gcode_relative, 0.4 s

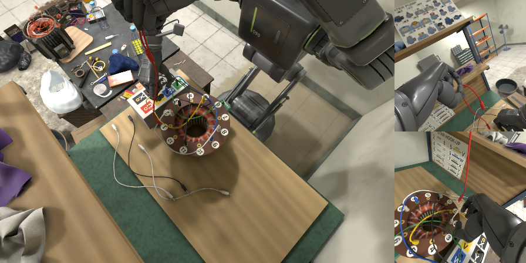R 533 -49 272, -12 32 -94, 94 35 0, 14, tips 17 26 106, 17 68 108, 6 43 74, -10 40 66, -22 39 60. L 570 10 591, 37 -36 -85, -85 22 -47, 0, tips 18 -40 107, 19 -52 108, 6 -45 63, -10 -43 56, -22 -41 51. Base. Camera 687 294 832, -23 -29 -93, -74 67 -2

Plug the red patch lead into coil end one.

T1 G91 G1 X0.0 Y0.0 Z0.0 A0.0 B0.0 C0.0 S14.6
T2 G91 G1 X-11.5 Y8.6 Z17.1 A0.0 B0.0 C0.0 S0.5
